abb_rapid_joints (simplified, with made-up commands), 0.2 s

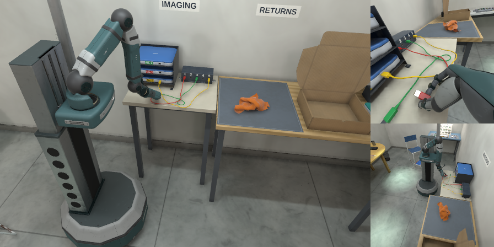R joints -53 44 138 -45 73, 304 384 824, -21 68 -70, 96 1 -27, 8, tips 20 18 126, 21 42 117, 5 40 64. Torso joints 648. Base. Camera 628 -952 1740, -7 77 -64, 99 11 2
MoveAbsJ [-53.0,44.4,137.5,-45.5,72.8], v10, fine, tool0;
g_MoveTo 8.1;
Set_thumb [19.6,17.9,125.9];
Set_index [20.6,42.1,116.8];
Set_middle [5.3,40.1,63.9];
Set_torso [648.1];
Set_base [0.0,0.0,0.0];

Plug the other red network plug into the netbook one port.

MoveAbsJ [-53.0,43.7,137.7,-44.9,72.8], v20, fine, tool0;
g_MoveTo 0.0;
Set_thumb [20.3,27.5,124.5];
Set_index [19.6,36.8,113.6];
Set_middle [5.6,40.7,64.3];
